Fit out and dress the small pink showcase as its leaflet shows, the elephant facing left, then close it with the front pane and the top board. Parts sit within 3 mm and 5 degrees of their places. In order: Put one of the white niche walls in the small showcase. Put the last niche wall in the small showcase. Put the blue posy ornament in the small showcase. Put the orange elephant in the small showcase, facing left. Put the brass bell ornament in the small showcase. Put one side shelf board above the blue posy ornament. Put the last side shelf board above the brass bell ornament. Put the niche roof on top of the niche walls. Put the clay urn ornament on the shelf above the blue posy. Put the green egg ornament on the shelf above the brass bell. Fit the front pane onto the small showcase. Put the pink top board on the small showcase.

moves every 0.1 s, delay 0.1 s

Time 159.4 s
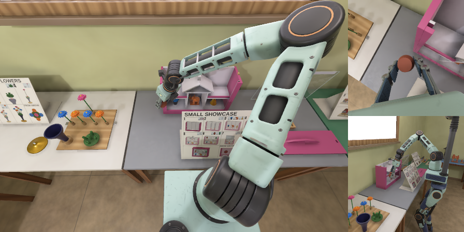C556 R484647374474593525570500572049e571536325

R530494542500494499500e522525502
R517501547500493499500
R508506548500493499500
R501512544501492499500
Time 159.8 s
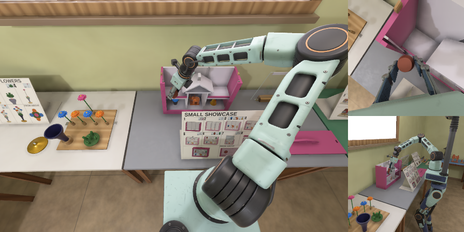C556 R498644390472594521562501578049e582547325

R498516539501492500500
R498517528501493500500
R498515517501494500500
R499508507502496500500
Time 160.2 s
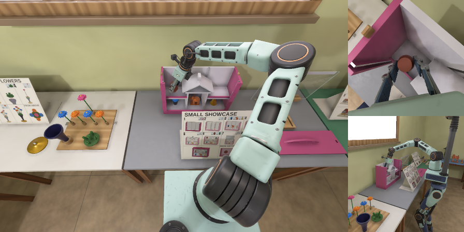C556 R498651407470594516551501586049e577562335

R500502502
hold
hold
hold
R500500501
